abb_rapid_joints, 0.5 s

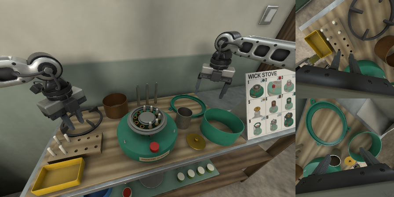R joints 107 55 -101 79 -81 94 -120, 502 -356 183, 0 0 -100, -59 -81 0, 90. L joints 107 45 -105 103 -78 85 -72, 444 195 148, 0 0 -100, 80 -60 0, 26. Torso joints 383. Base. Camera 127 -14 453, 81 -14 -58, -17 -99 0
T_ROB_R: MoveAbsJ [106.7,54.7,-101.1,79.1,-81.2,94.2,-120.1], vmax, fine, tool0;
T_ROB_R: g_MoveTo 90.0;
T_ROB_L: MoveAbsJ [107.4,45.3,-105.1,102.5,-78.4,84.9,-71.9], vmax, fine, tool0;
T_ROB_L: g_MoveTo 25.7;
Set_torso [382.8];
Set_base [0.0,0.0,0.0];

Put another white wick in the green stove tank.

T_ROB_L: MoveAbsJ [102.3,52.7,-109.6,100.4,-84.3,79.3,-81.1], vmax, fine, tool0;
Set_base [-0.1,0.0,0.0];
